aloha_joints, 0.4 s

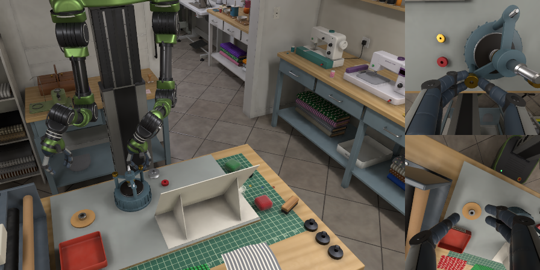R joints 21 3 122 -25 -92 -147, 450 -410 1085, -1 0 -100, -47 88 1, 45, tips 0 -32 145, 12 30 146, -12 30 146. L joints -30 14 92 36 -89 118, 478 -82 1002, 0 1 -100, -12 -99 -1, 15, tips 0 17 145, 12 -16 146, -12 -15 146. Torso joints 780. Base. Camera 1696 -335 1971, -76 35 -55, 42 91 0
[-0.521, 0.248, 1.604, 0.630, -1.550, 2.054, 0.12, 0.000, 0.017, 0.145, 0.012, -0.016, 0.146, -0.012, -0.015, 0.146, 0.359, 0.047, 2.121, -0.441, -1.611, -2.563, 0.36, 0.000, -0.032, 0.145, 0.012, 0.030, 0.146, -0.012, 0.030, 0.146, 0.780, 0.000, 0.000, 0.000]

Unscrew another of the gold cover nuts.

[-0.618, 0.148, 1.737, 0.139, -1.199, 2.938, 0.00, 0.000, 0.008, 0.142, 0.012, -0.009, 0.144, -0.012, -0.007, 0.144, 0.358, 0.049, 2.119, -0.442, -1.611, -2.562, 0.36, 0.000, -0.032, 0.145, 0.012, 0.030, 0.146, -0.012, 0.030, 0.146, 0.780, 0.000, 0.000, 0.000]
